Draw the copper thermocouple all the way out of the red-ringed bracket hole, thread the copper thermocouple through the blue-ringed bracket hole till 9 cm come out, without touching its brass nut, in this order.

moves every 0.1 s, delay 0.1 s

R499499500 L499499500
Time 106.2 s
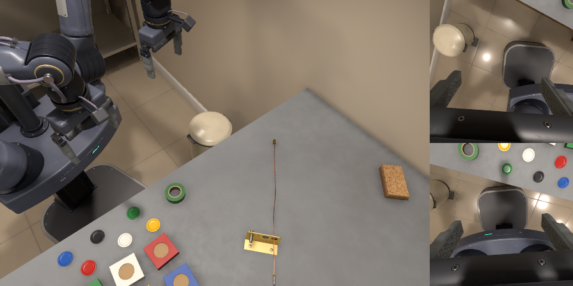C554 R434639350500600500446500416110e357576336 L467639419500600500446500416110e405578467

B504503498
B513509492
R500500500 B525517483
B536525476
B543529473
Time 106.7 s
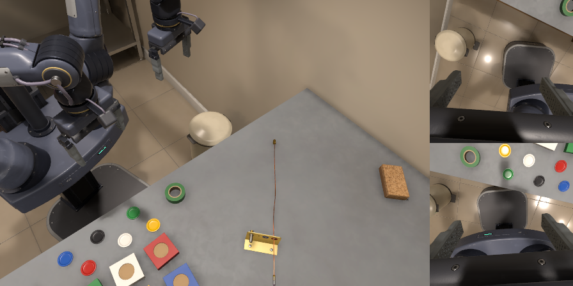C554 R442639347500600500443500418110e365576336 L479639414500600500443500418110e419578465

B547532470
L500500500 B546532470
B541528473
B534523477
B523516484
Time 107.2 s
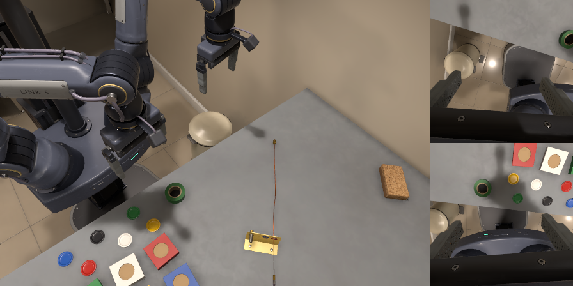C554 R464640340499600500435500424110e383576336 L506639403500600500435500424110e448578459

B511507493
hold
hold
hold
hold
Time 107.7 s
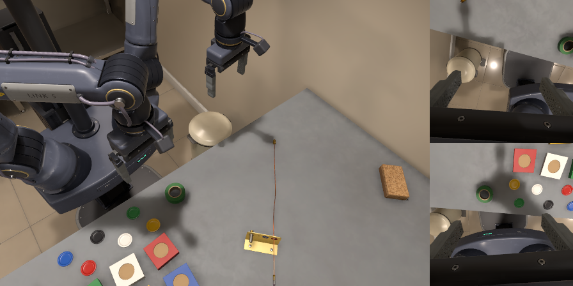C554 R466639338500600500434500425110e389576336 L510639400500600500434500425110e457578457

hold
hold
hold
L502504493499503500500
L506509484498506499493
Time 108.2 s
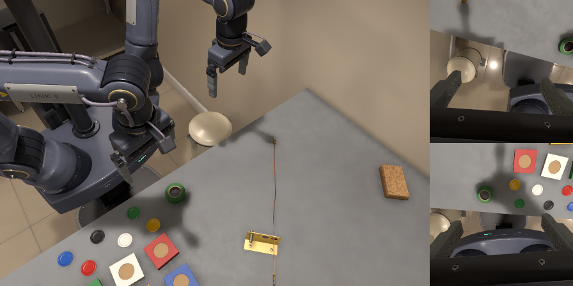C554 R467639338500600500434500425110e389576336 L511639400500600500433500426110e457578457

L509515474498509499500
L512519467497511499486
L515523462496513498500
L516526458496515498480
L516526456495515498500
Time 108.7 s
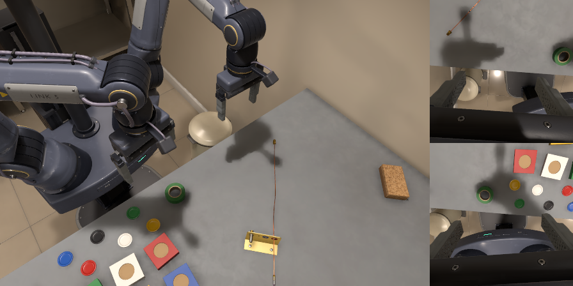C554 R467639337500600500434500425110e389576336 L519651381501600494418498443090e471579445

L516527456495515498494
L517526456495516498500
L516525457495515498494
L517526456495515498500
L517526457495515497494
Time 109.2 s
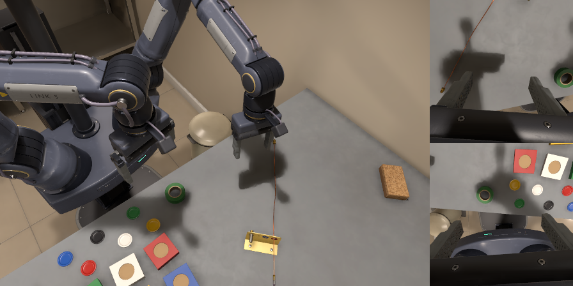C554 R467639337500600500434500425110e389576336 L529666357501599485405496469078e487585428

L517526456495516497500
L516525457495515498494
L515525459496514498500
L514522462496513498497
L512519467496512498500
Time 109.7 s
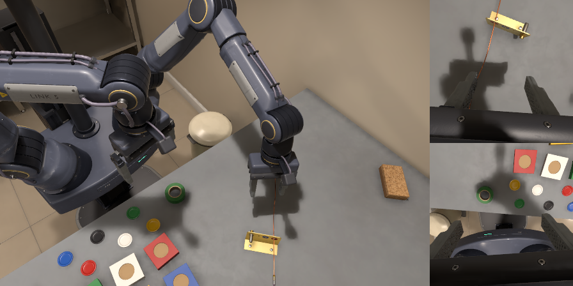C554 R467639337500600500434500425110e389576336 L538680334499598478400498496063e501598411

L511516472497510498500
L508512479497507499500
L504508485498505499500
L502504493499503499500
L500500498499501499497
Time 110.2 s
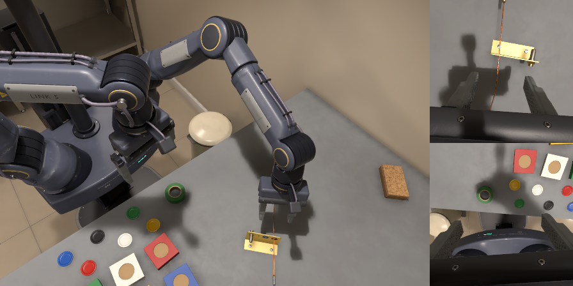C554 R467639337500600500434500425110e388576336 L543686323498597475400500509063e506607403

hold
L499499501500500500500
hold
hold
L499499500
hold
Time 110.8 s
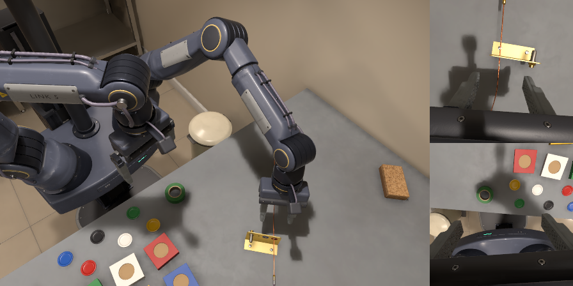C554 R467639337500600500434500425110e388576336 L543686323498597474400500509060e506607404

L499504500500500500486
L500512499
L501519498500500500465
L501524497
L500525498500499500460
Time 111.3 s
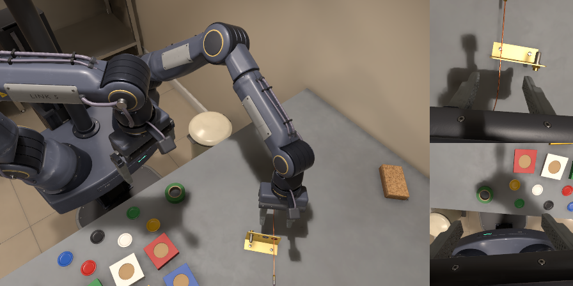C554 R467639337500600500434500425110e388576336 L543694322497597475400500510049e508611401

L500523499500499500467
L500520499
L500514500
L499509500
hold
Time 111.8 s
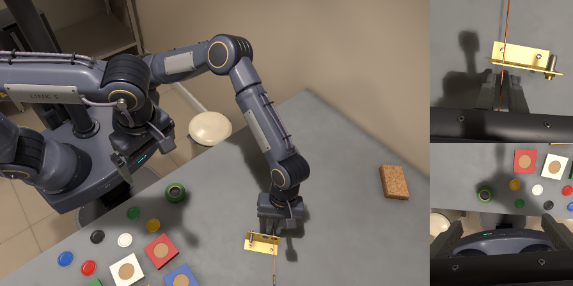C554 R467639337500600500434500425110e388576336 L544704322497597475400500509016e510615399

hold
L499499501499500500484
hold
hold
hold
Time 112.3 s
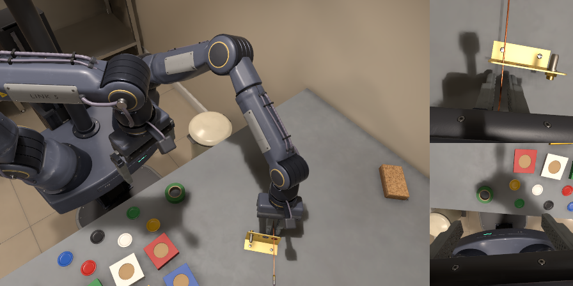C554 R467639337500600500434500425110e388576336 L544704322497596474400500509009e510615400

hold
hold
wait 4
L498498500
hold
hold
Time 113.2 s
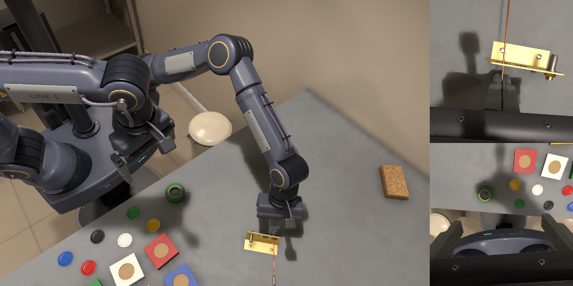C554 R467639337500600500434500425110e388576336 L543704322497596474400500509000e510615400

hold
hold
L500498506
L501497513
L502496520
L503497526
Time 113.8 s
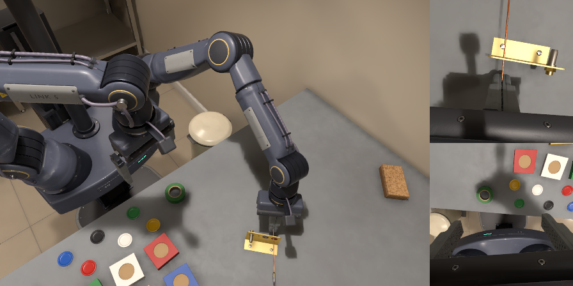C554 R467639337500600500434500425110e388576336 L544704325498596474400500509000e510613404

L503497529
L503497530
L503497531501500500500
L503498530
L502498527
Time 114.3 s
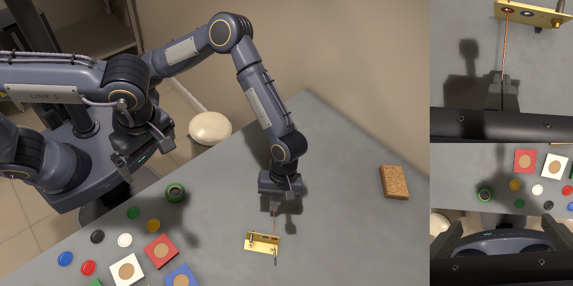C554 R467639337500600500434500425110e388576336 L546702341498597474400500509000e510607415

L502498524
L501498520
L501498517
L501498514
L500499510
